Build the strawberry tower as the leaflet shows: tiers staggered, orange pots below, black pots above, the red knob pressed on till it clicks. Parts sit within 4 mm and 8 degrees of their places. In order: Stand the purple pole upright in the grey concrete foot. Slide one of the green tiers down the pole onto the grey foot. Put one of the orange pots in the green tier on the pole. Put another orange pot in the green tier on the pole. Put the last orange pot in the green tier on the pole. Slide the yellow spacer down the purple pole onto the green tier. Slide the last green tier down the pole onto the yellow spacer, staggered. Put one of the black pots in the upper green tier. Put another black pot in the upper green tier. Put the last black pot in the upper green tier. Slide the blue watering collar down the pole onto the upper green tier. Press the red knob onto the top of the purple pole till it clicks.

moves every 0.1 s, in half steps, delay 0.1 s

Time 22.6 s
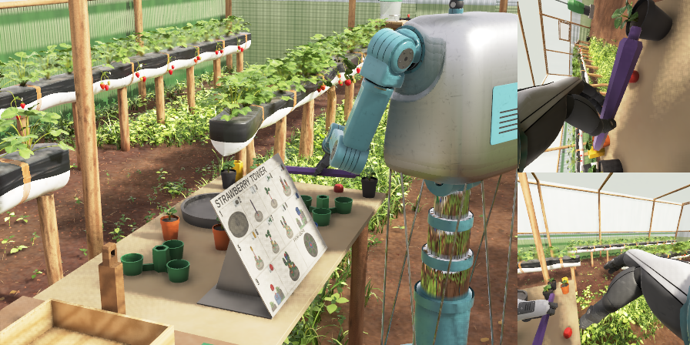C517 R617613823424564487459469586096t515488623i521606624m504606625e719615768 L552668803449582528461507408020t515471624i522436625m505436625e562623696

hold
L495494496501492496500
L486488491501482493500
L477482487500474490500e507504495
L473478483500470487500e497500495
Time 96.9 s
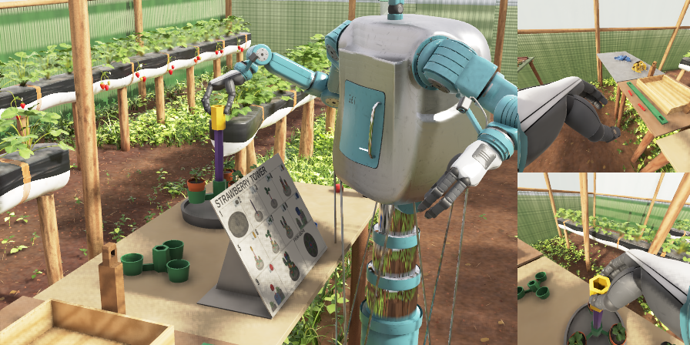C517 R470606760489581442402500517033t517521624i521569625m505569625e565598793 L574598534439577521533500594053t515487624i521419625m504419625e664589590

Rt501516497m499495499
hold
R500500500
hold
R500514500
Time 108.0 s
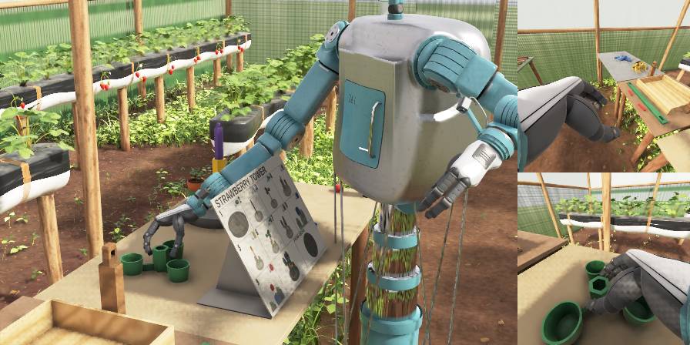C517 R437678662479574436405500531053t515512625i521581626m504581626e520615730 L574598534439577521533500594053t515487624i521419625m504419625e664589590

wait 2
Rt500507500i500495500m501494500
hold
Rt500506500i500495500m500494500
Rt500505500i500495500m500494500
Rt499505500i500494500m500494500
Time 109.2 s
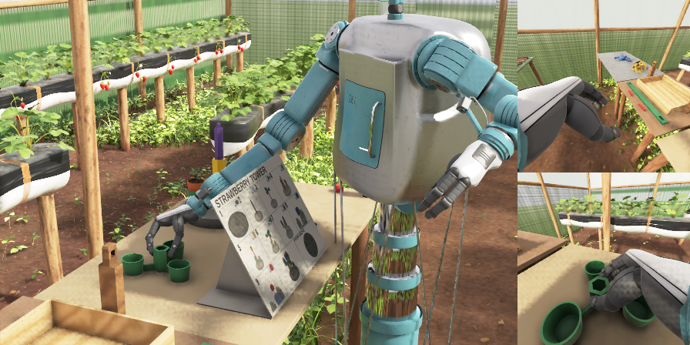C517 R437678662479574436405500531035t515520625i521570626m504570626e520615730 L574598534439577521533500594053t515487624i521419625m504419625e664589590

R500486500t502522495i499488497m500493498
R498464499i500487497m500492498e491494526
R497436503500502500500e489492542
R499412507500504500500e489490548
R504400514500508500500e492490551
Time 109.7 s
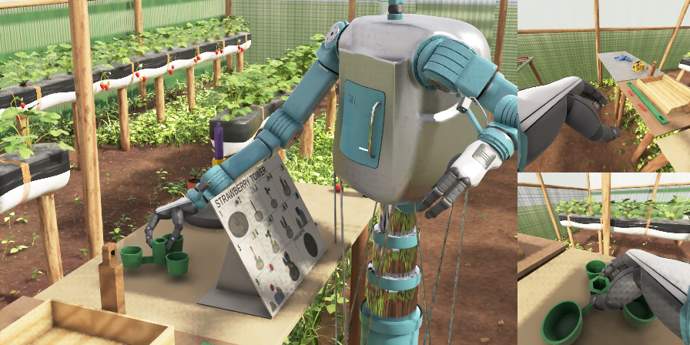C517 R436671662479574437405500531033t515523625i521570625m504570626e519614735 L574598534439577521533500594053t515487624i521419625m504419625e664589590

R504396524500510500500e491488549
R503396531500510500500e490486546
R502396533500510500500e488482540
R502398533500510500500e486480533
R502402533500510500500e486480527
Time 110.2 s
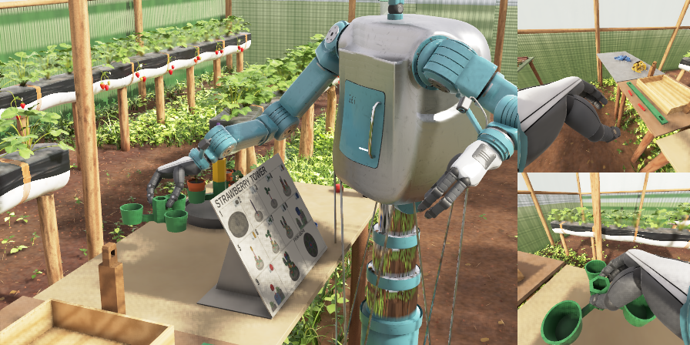C517 R437643668473575439408500540032t515523625i521570625m504570626e516611747 L574598534439577521533500594053t515487624i521419625m504419625e664589590

R501420527500510500500e486482520
R500444518
R500466510499504502500
R500486503
hold
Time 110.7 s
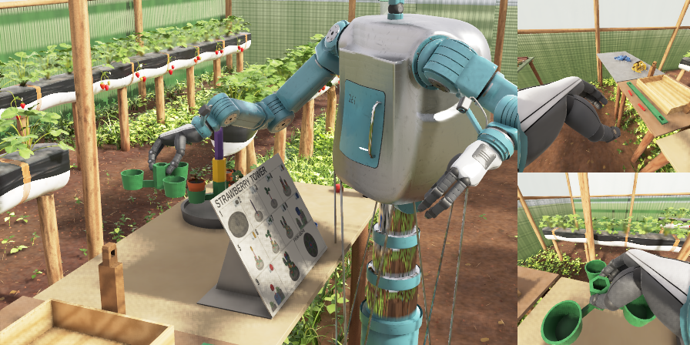C517 R438625675469574441411499546032t515523625i521570625m504570626e513607752 L574598534439577521533500594053t515487624i521419625m504419625e664589590

hold
hold
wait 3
B497499495
B490498482
R502498501 B480496464
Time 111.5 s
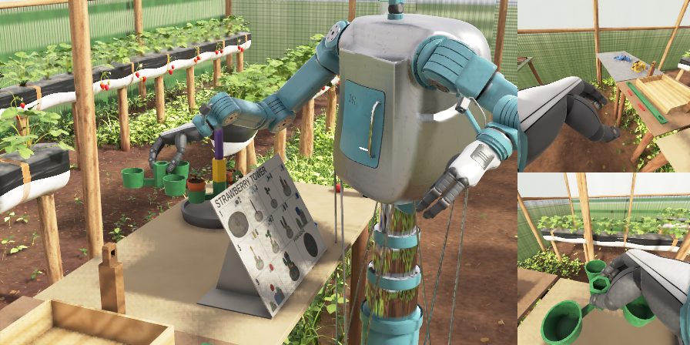C517 R438625677468574441412499547032t515523625i521570625m504570626e514607752 L573598534440577522535500594053t515487624i521419625m504419625e664589590

B472494450
B468493443
B469493445
B474495453
B482497467
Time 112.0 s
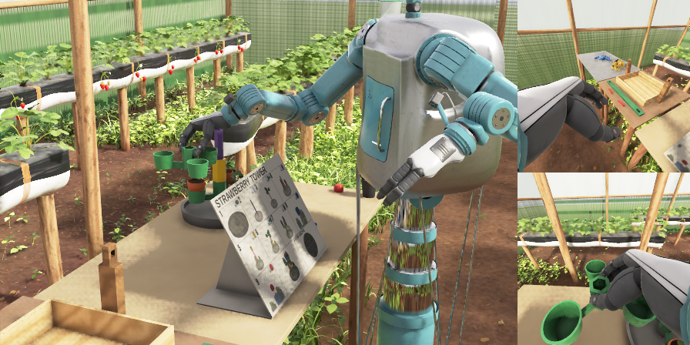C517 R455624715457574448423499563032t515523625i521570625m504570626e541607773 L559598549445577533552500585053t515487624i521419625m504419625e659589587

B492498485
hold
hold
hold
hold
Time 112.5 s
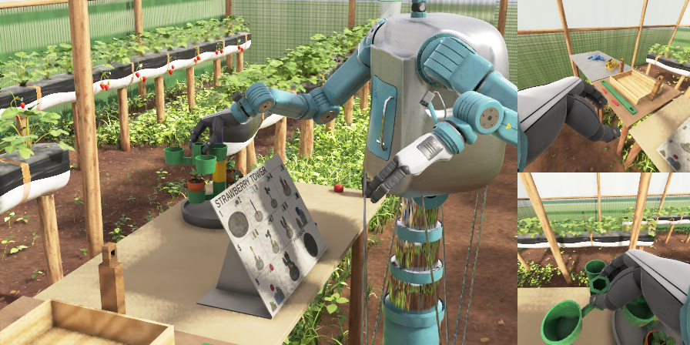C517 R459625722455574450425499567032t515523625i521570625m504570626e551607779 L556598552446577536556500583053t515487624i521419625m504419625e657589585

hold
hold
R508480509500506500500
R519454521500514500500
R530432533500520500500
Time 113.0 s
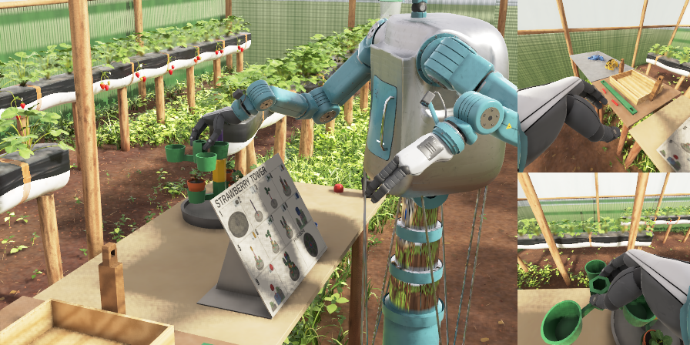C517 R461620725453574453429499570032t515523625i521570625m504570626e551607779 L556598552446577536556500583053t515487624i521419625m504419625e657589585

R535418542501524498500
R534412554501526498500e485478516
R529416563501528498500e482472519
R519428578501528498500e488474524
R506446590500528500500e497476529
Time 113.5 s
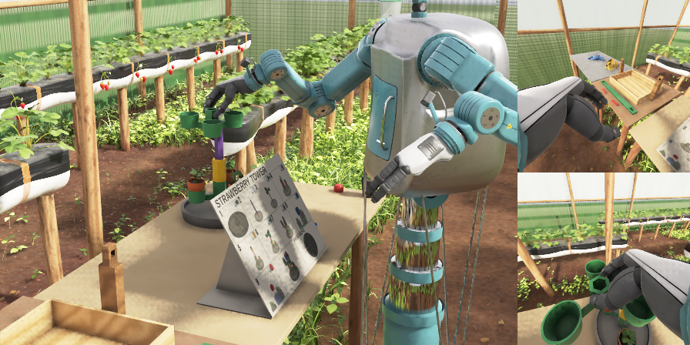C517 R468600738444575464445499584032t515523625i521570625m504570626e549603783 L556598552446577536556500583053t515487624i521419625m504419625e657589585

R492476595500528500500e506482531
R482498588501526498500e511488527
R480510569501518498500e509494518
R484512544500512500500e507498511
R491508521
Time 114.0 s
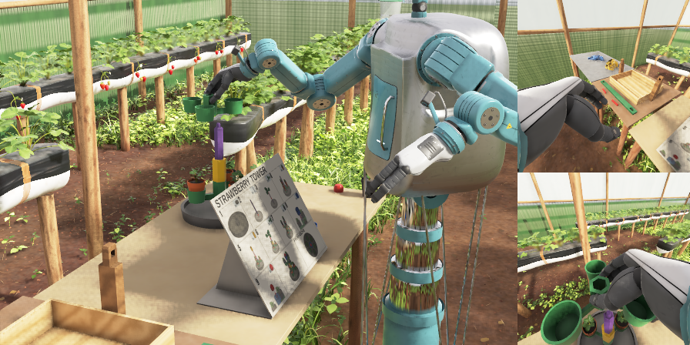C517 R465597760439575476464500593032t515523625i521570625m504570626e550599789 L556598553446577536556500583053t515487624i521419625m504419625e657589586

hold
R500500500
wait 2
R516504493501502498500
R531510487
R534518487
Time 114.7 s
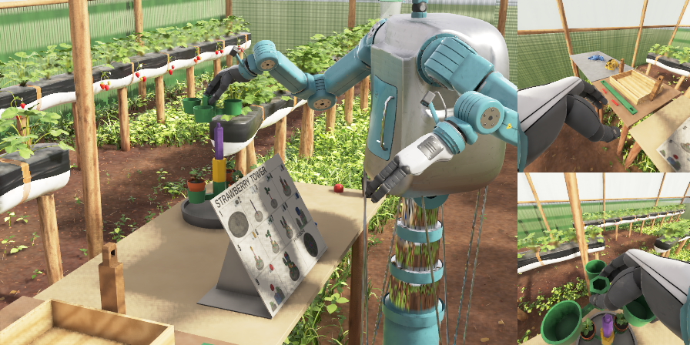C517 R466598761438575478466499594032t515523625i521570625m504570626e552600790 L556598553446577536556500583053t515487624i521419625m504419625e657589585

R526528490
R515530494501502498500
R507526498
R501516498500500500500
R500506500
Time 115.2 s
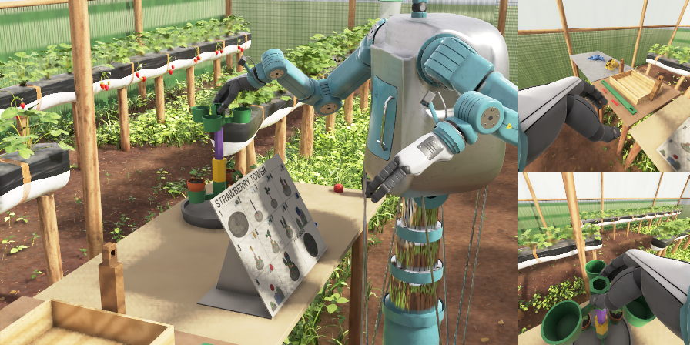C517 R471605759438576479467499594032t515523625i521570625m504570626e556603790 L556598552446577536556500583053t515487624i521419625m504419625e657589585

hold
hold
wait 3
R497498500
Rt501521495m501491497
hold
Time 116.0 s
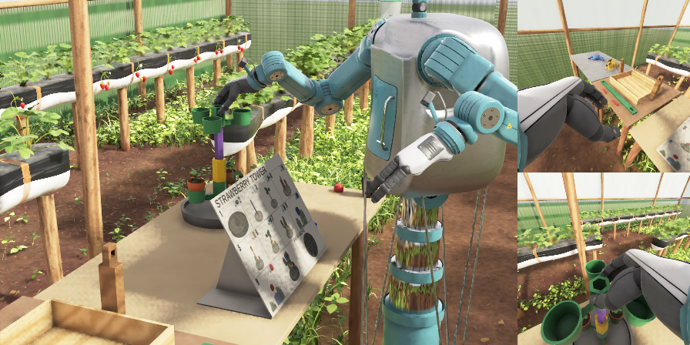C517 R471605759438576479467499594032t515523625i521570625m504570626e556603790 L556598552446577536556500583053t515487624i521419625m504419625e657589585

hold
R503502500
R503506500499498502500
R502508501
R499508502
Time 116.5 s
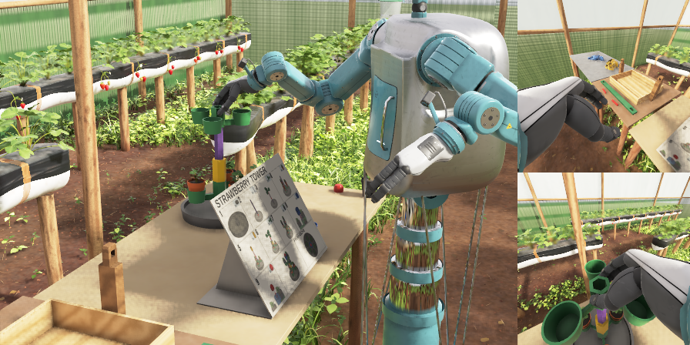C517 R471606759438576479466499594032t515522625i522570625m505570626e556603791 L556598552446577536556500583053t515487624i521419625m504419625e657589585

R500508500
R500508500
R500508500
R500508500
R501506498
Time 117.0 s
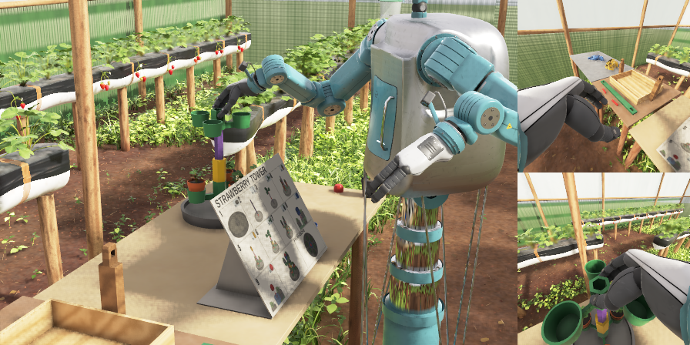C517 R471608759438575478466499594032t515522625i522570625m505570626e558604791 L556598552446577536556500583053t515487624i521419625m504419625e657589585

R500504500
Re499494504
hold
hold
hold
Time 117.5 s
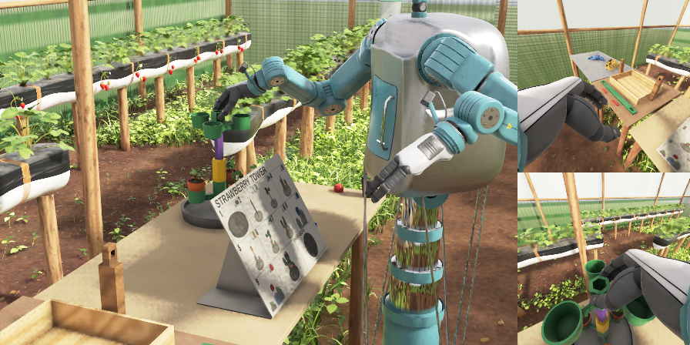C517 R471609759438575478466499594032t515522625i522570625m505570626e558603791 L556598553446577536556500583053t515487624i521419625m504419625e657589585

R500524500
R502550501
R503570500
R500576500e528516500
R500568500t502521494i499488497m500492497e523512501
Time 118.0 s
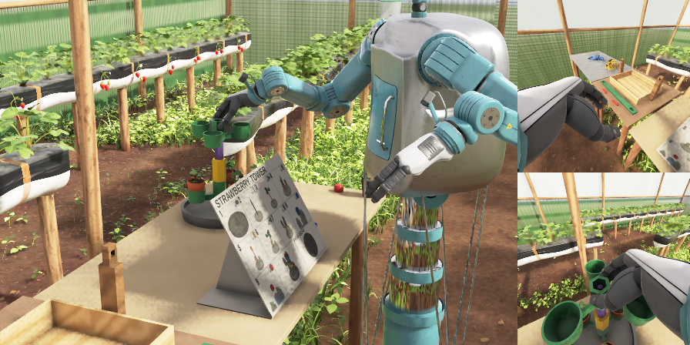C517 R471618759438575478466499594032t515522625i522570625m505570626e562606791 L556598552446577536556500583053t515487624i521419625m504419625e657589585

R502552501
R501536498
R500520500
R500510500
hold
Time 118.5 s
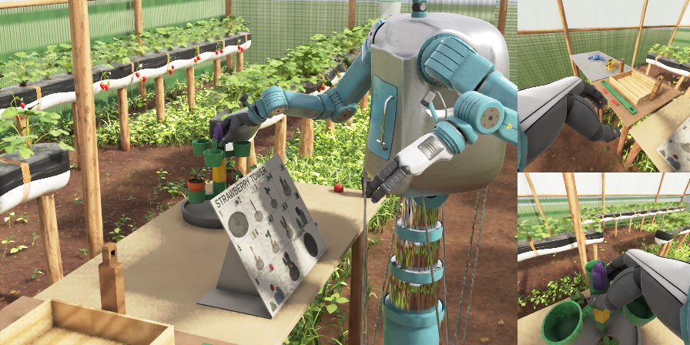C517 R471631759438575478466499594032t515523624i521570625m504570625e566609790 L556598552446577536556500583053t515487624i521419625m504419625e657589586

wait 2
Rt501511498i500494499m500496499
Rt501500500i500499500m500499500
Rt500499500i500501500m500501500
Rt500499500i500502500m500502500
Rt500499500i500502500m500503500
Rt500498500i500503500m500503500
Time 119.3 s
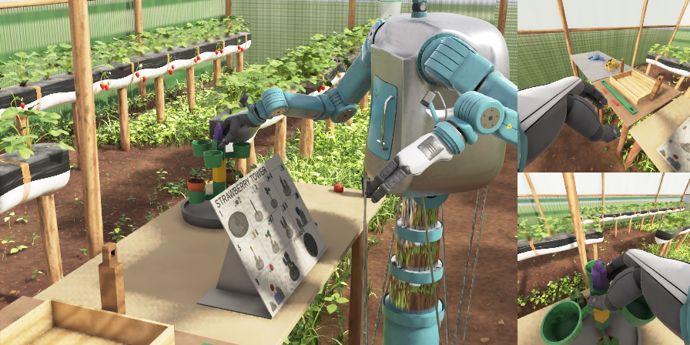C517 R471631759438575478466499594037t515520625i521572626m504572626e566609790 L556598552446577536556500583053t515487624i521419625m504419625e657589586

Rt500493500i500508500m500507500
R504498501t500488500i500512500m500512500
R515482504t500486500i500514500m500514500
R527460512
R545442524500500497500m500505499
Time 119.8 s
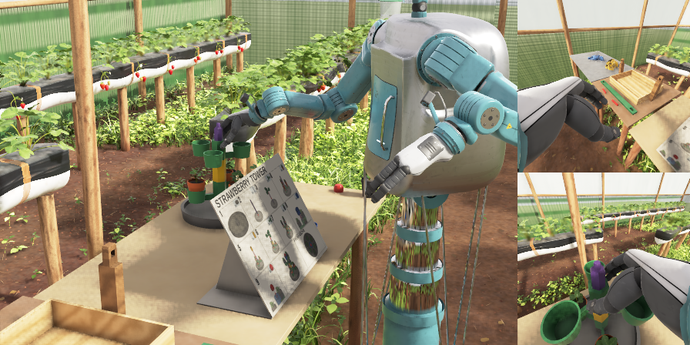C517 R472630760438575478466499594061t515509625i521585626m504585626e567609791 L556598552446577536556500583053t515487624i521419625m504419625e657589586

R556436538501502496500e524464553
R557456563502504494500
R554486583501504493500
R550520587502504491500
R545546584502504491500
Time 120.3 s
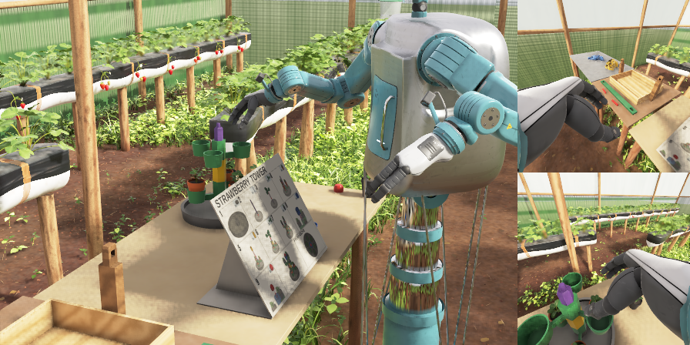C517 R486618773440578480468500595071t515504625i521589626m504590625e576599805 L556598552446576536556500583053t515487624i521419625m504419625e657589586

R539562579502506491500e561456539
R536570576504506493500
R536576573504506493500
R537578572502506491500
R537578569502506491500e535490505
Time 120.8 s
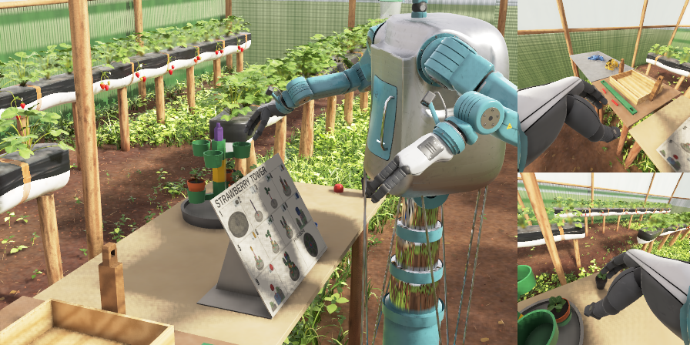C517 R497635795446582484472500596071t515504625i521589626m504590625e593589815 L556598552446576536556500583053t515487624i521419625m504419625e657589585

R535578568502506491500e527494502
R532576565504504493500e523502498
R529570560504504493500e518508494
R524554546502504494500e509508495
R516534531501504496500
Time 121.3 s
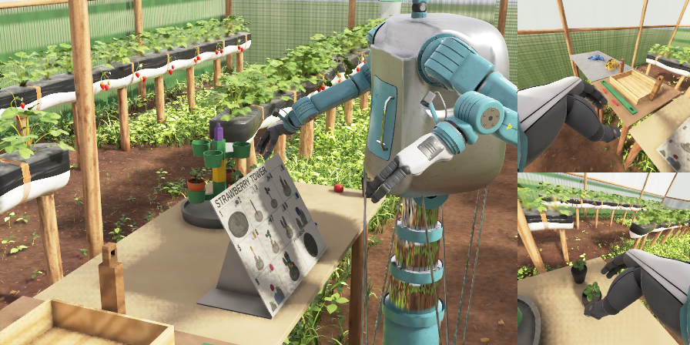C517 R506655813451586488476500597071t515504625i521589626m504590625e600588815 L556598552446577536556500583053t515487624i521419625m504419625e657589585

R509518515
hold
hold
hold
hold
R491516498
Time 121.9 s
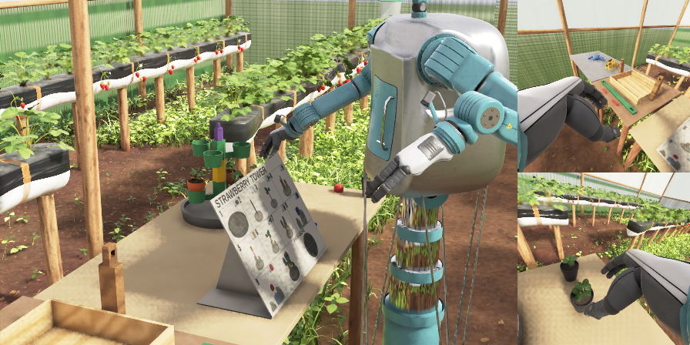C517 R508660817453587489478500598071t515504625i521589626m504590625e601589814 L556598552446577536556500583053t515487624i521419625m504419625e657589585

R483534496
R477542494503500500500
R475546493
R475544493
R479540494
